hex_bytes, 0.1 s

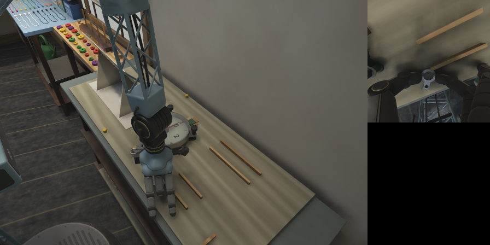R -74 705 442, 1 100 -5, 17 -5 -98, 28, tips 0 -27 158, 30 116 164, 0 24 159, -30 113 166. Camera 722, 1 69 72, 100 -1 0

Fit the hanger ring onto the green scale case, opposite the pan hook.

800800800800800800EA280080E7F58007DF80A8007F37F38007B8826
